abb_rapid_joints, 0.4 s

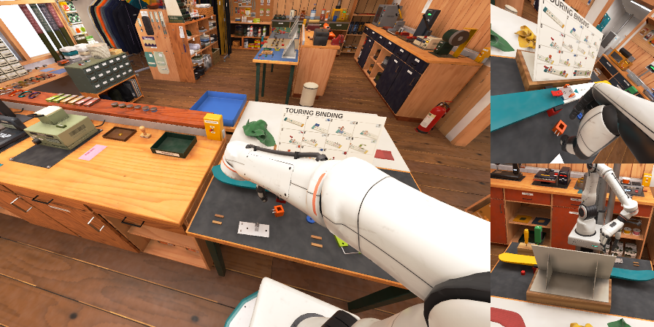R joints -51 -2 123 -64 83 92, 423 229 141, 2 -1 -100, 69 -72 2, 25, tips 22 34 176, 22 98 178, 9 62 105, -14 57 93, -30 56 85. Torso joints 472. Base. Camera 17 187 699, 66 25 -70, 36 -93 0
MoveAbsJ [-51.1,-2.1,122.7,-64.3,83.1,91.6], vmax, fine, tool0;
g_MoveTo 24.8;
Set_thumb [21.7,33.5,176.4];
Set_index [21.9,97.7,177.9];
Set_middle [8.6,61.5,105.0];
Set_ring [-14.5,57.2,93.4];
Set_little [-30.2,55.6,84.6];
Set_torso [472.0];
Set_base [0.0,0.0,0.0];

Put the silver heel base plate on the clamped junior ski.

MoveAbsJ [-56.8,2.6,119.5,-61.0,96.2,102.1], vmax, fine, tool0;
g_MoveTo 10.3;
Set_thumb [20.8,37.1,176.1];
Set_index [21.2,95.8,177.7];
Set_middle [8.7,62.5,105.3];
Set_ring [-14.2,57.1,94.7];
Set_little [-29.5,55.1,84.5];
Set_base [0.0,-0.1,0.0];
